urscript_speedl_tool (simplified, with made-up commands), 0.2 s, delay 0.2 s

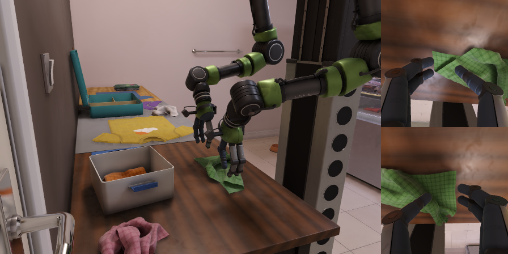R 54 343 982, 1 100 0, -40 1 92, 45, tips 0 -32 145, 12 31 147, -12 30 147. L 120 353 772, 0 100 0, -36 0 93, 36, tips 0 27 146, 12 -26 147, -12 -26 147. Base. Camera 425, 0 28 96, 100 -1 0

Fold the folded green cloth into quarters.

right: speedl(in_tool([0.000, 0.000, 0.000, 0.00, 0.00, 0.00]), a=5)
right: rq_move(163)
right: set_thumb([0.000, 0.000, 0.000])
right: set_index([0.000, 0.000, 0.000])
right: set_middle([0.000, 0.000, 0.000])
left: speedl(in_tool([0.000, 0.000, 0.000, 0.00, 0.00, 0.00]), a=5)
left: rq_move(182)
left: set_thumb([0.000, 0.000, 0.000])
left: set_index([0.000, 0.000, 0.000])
left: set_middle([0.000, 0.000, 0.000])
set_base([0.000, 0.000, 0.00])
